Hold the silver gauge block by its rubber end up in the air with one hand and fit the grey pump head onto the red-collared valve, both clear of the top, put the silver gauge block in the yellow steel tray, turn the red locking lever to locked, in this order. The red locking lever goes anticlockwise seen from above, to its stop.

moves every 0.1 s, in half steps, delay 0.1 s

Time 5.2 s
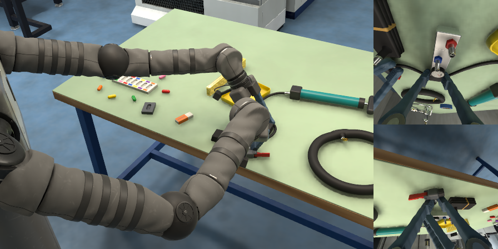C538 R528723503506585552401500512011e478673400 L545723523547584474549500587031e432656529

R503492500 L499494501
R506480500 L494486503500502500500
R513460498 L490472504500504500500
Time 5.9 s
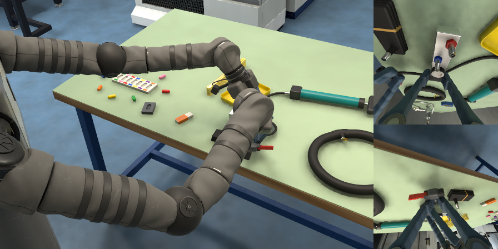C538 R531715503506585552401500512011e481670399 L543718524547584473551500586031e430657533

hold
hold
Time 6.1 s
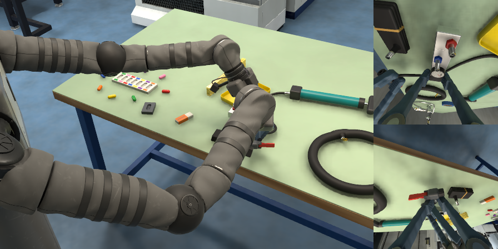C538 R531713503506585552401499512011e482668399 L543716524546584472552500586031e430657534

hold
hold
R506496497503496491500 L485498505500508500500
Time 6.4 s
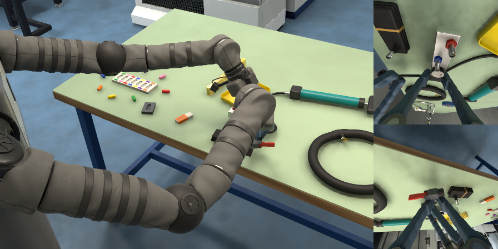C538 R531713503506585552401499512011e482668399 L543716524546585472552500586031e430657534

R511492494505490483500 L466498512500516500500
R522486485509480467500 L433498524500532500500
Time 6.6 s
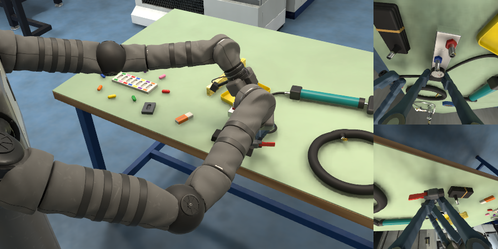C538 R532713502507585552401501511011e482668399 L542716524545585472553500585031e430657534

R529480481513474455500e488528444 L404498533500544500500
R536478474516468443500e482536432 L385502539499552501500
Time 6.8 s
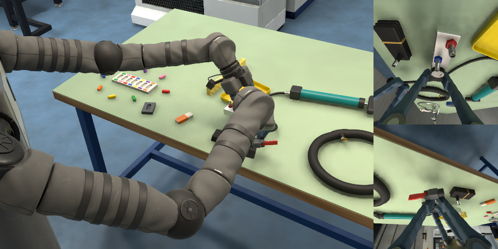C538 R533712501512583555401510506011e482669397 L537716526543585468560499580031e426659539

R538476475519466437500 L379506542499556501500
R541474475519464435500 L380514540499556501500
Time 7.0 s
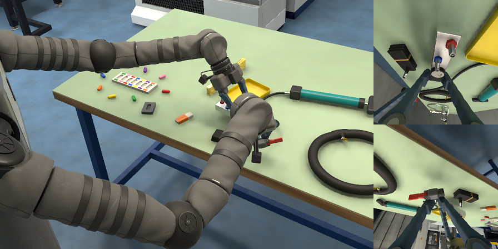C538 R536710499519578560403526498011e481671392 L527716529538584463571499571031e420661546

R541474475520464436500 L385518539499554501500
R539472474519466437500 L397522534499546501500
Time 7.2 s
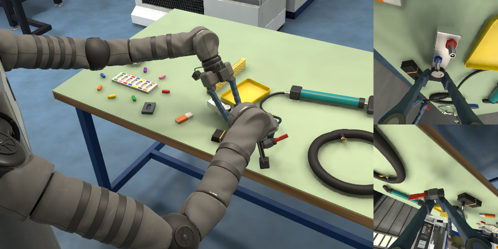C538 R540708497526570566410543490011e479674386 L518717532532584457581499559031e415662552

R539472474519466437500 L416522530499538501500
R536472474520466436500 L444522521499526501500e476506516
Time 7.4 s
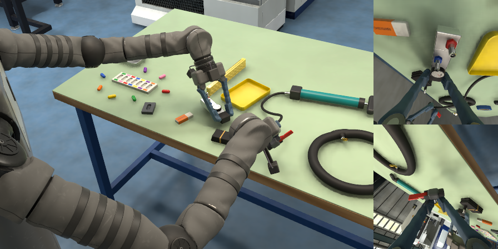C538 R543705496531562572421559484011e477676381 L510719535527584453588499548031e410663557

R536474474519464435500 L466520512
R536474474520464436500 L485516505
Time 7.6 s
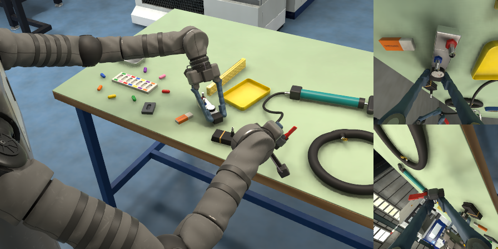C538 R546703494534552579434573480011e475678376 L505721537523584451591499542031e407663559

R536474474519466437500 L494510503501502501500
R531478477515474447500 L499504501501502501500
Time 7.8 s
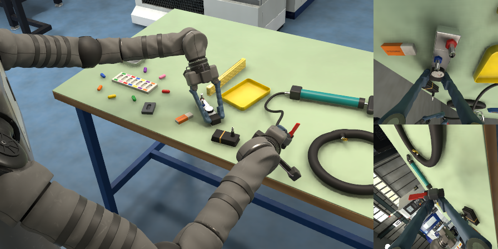C538 R548701492533542585450584478011e474678372 L504722537522584450591500541031e406664559

R525480483512480459500 L500502500501502501511
hold
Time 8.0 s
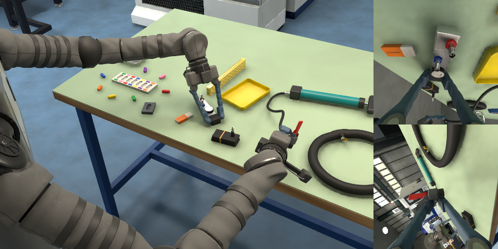C538 R551699490532533589465591479011e473678370 L504723537522584451592500540031e407664559

R507494496504494487500 L500502500500500500500
R501498499
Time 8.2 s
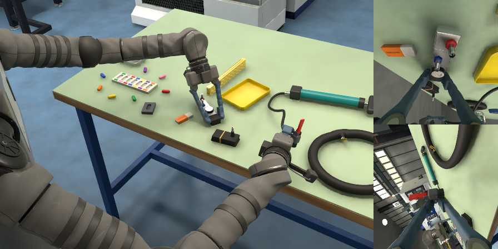C538 R552698489532529590472594480011e473679371 L504723537521584451592500540031e407664559

hold
hold
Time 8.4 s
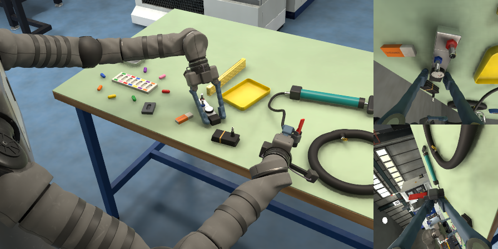C538 R553698489532528591473594480011e473680371 L504723537522584450592500540042e407664559

L500500500501500501500
L499500501511500505500
L499500501524500509500
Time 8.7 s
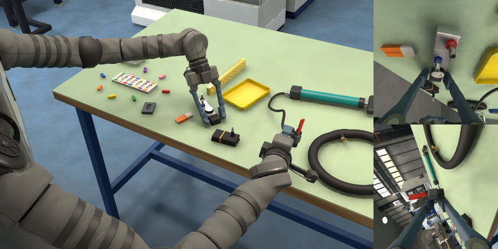C538 R553698489532528591474594480011e473680371 L504723537521584451592500540042e407664559

L499500501541500518500
L499502501554500525500
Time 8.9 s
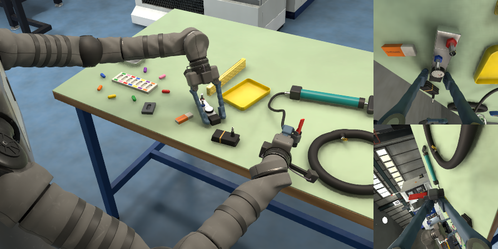C538 R552698489532528591473594480011e473680371 L504723538520587455592500540042e408663559

L500500503564500529500
L500502503570500531500
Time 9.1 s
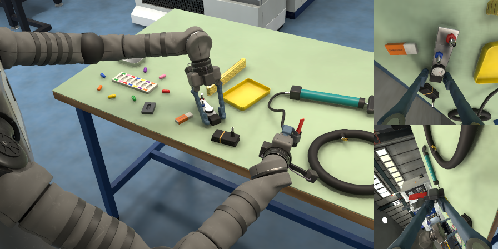C538 R552698489532528591473594480011e473680371 L503723537514593467592500540042e411659558

L499500504570500531500e585422443
L499498504573500531500e592418425
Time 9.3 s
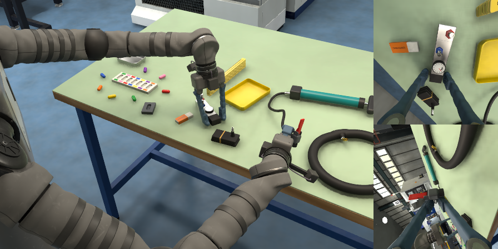C538 R552698489532528591473594480011e473680371 L503723538506599485592500540042e416655555

L497496509573500531500e595420405
L497494509570500531500e590436381
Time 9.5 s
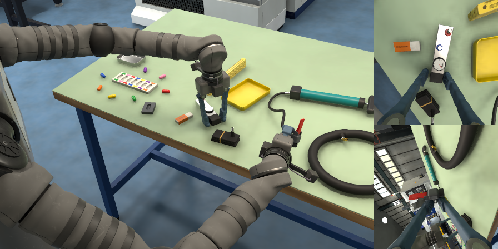C538 R552698489532528590473594480011e473680371 L503724538497600504592501540042e423648550

L500494508561500526500e576456378
L500494506548500519500
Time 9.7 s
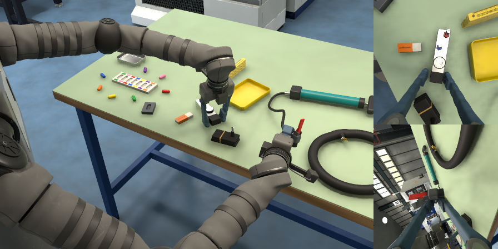C538 R552698489532528590473594480011e473680371 L503724538489596524592501540042e431642542

L501494504530500512500
hold
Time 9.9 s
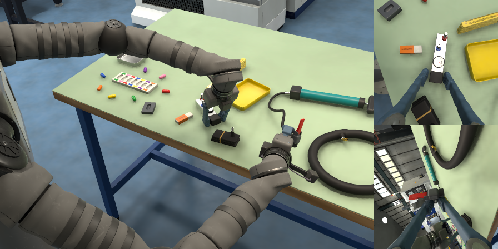C538 R552698489532528591473594480011e473680371 L503723539483591538592500540042e436640532

L500498500
hold
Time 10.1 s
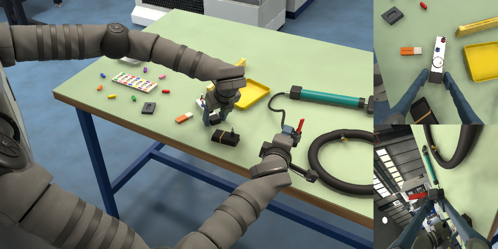C538 R552698489532528591473594480011e473680371 L503723539481588544592500540042e438640528

hold
L500500500500500500460
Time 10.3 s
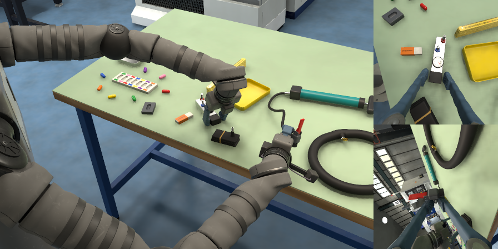C538 R552698489532528591473594480011e473680371 L503723539480588544592500540042e438640527

L500500500500500500460
L500500500500500500460
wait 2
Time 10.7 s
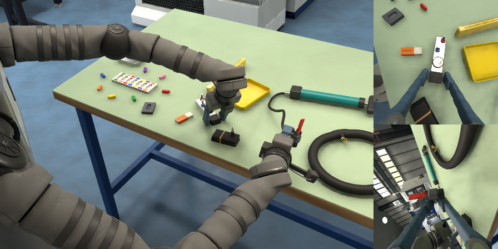C538 R552698489532528591473594480011e473680371 L503723539480588544592500540042e438640527

L500500500500500500469
hold
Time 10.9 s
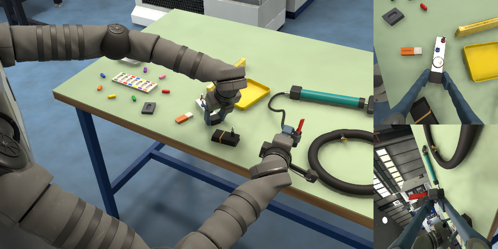C538 R552698489532528591473594480011e473680371 L503723539480588544592500540031e438640527

L500494500
L500486500
L500470500
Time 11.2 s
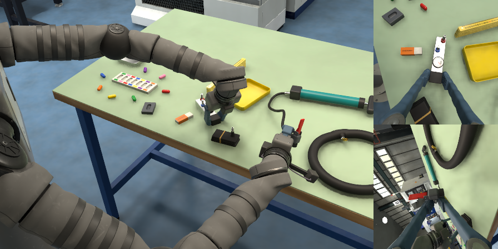C538 R552698489532528591473594480011e473680371 L503723539480588544592500540031e438640527

L500456500
L500446500
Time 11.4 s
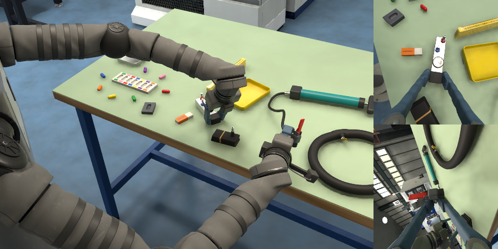C538 R552698489532528591473594480011e473680371 L503721539480588544592500540031e438639528

L499444499
L500452500
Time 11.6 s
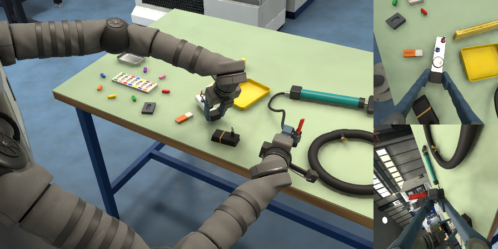C538 R552698489532528591473594480011e473680371 L503717539481588544592500540031e438636530

L500464500
hold
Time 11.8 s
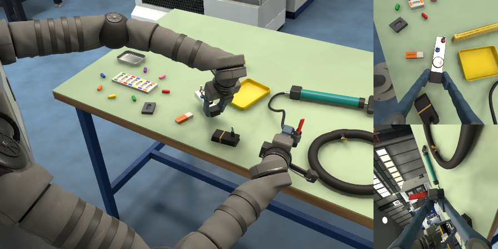C538 R552698489532528591473594480011e473680371 L503713539481588544592500540031e438633531

hold
hold
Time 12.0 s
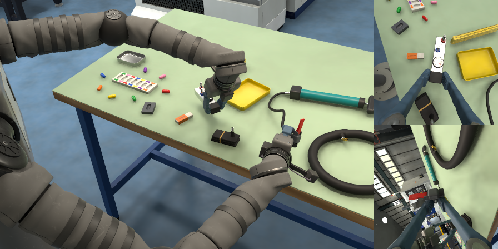C538 R552698489532528591473594480011e473680371 L503711539481588544592500540031e438631532

L500498500
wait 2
L517486488499500496500
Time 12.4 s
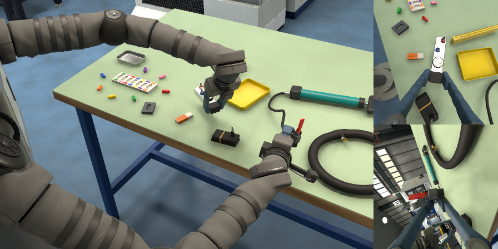C538 R552698489532528591473594480011e473680371 L503710539480588544592500540031e438631531

L535470475494498492500
L556450459491498486500
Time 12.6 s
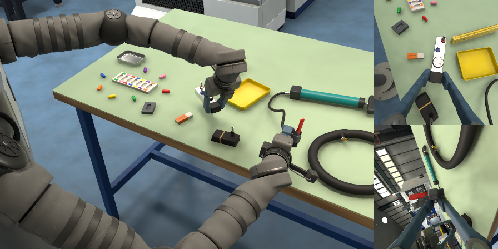C538 R552698489532528591473594480011e473680371 L504710538481588543592500540031e438631531

R497500500 L568438452490498482500
R486498509499498496500 L578428448490500479500
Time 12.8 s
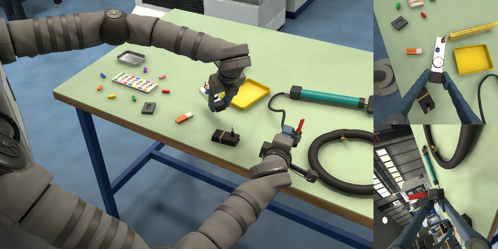C538 R553698489532528590473594480011e473680371 L509706535484590541591498541031e439630529

R471496516497494489500 L583420446488500475500
R450490529494492477500 L585414449490500473500
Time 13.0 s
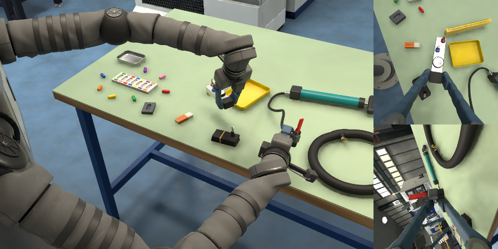C538 R551698489532528591474594479011e472680371 L515700531489592537591494541031e441627525

R430486538491488469500e487510490 L583410452490498470500
R416484547491486463500 L578412456491498469500
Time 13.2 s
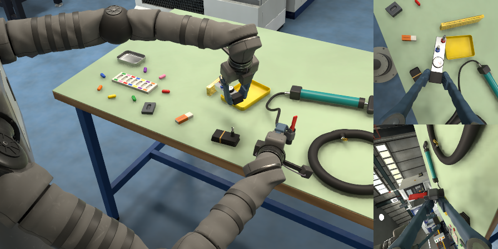C538 R548698492531528591481595477011e472680370 L522693527496594534590488542031e442624520

R409484551491484461500 L571414461491496469500
R406484554489484459500 L563422466491494469500
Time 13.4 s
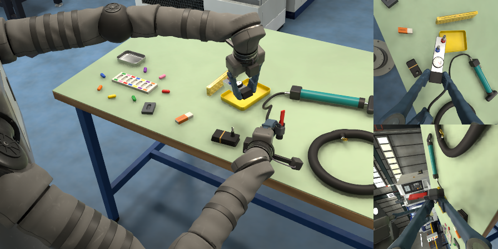C538 R541696495531528591492596474011e471681369 L528686523504595532588482543031e443621517

R406482554489484459500 L555428469488490472500
R408480555489484459500 L545442471485488475500
